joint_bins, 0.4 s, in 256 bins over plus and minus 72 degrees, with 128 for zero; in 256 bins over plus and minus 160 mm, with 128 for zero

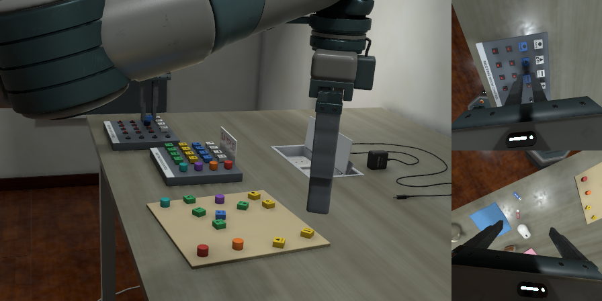R joints 105 44 -88 80 -82 103 -126, 673 -340 283, 0 0 -100, 29 96 0, 128. L joints 73 93 -82 82 92 -81 -87, 403 768 68, 0 1 -100, 97 24 0, 22. Torso joints 611. Base. Camera 491 -1001 534, 9 95 -31, 100 -7 5

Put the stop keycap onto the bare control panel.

128 128 128 128 128 128 128 255 127 127 127 127 128 131 127 0 128 128 128 128
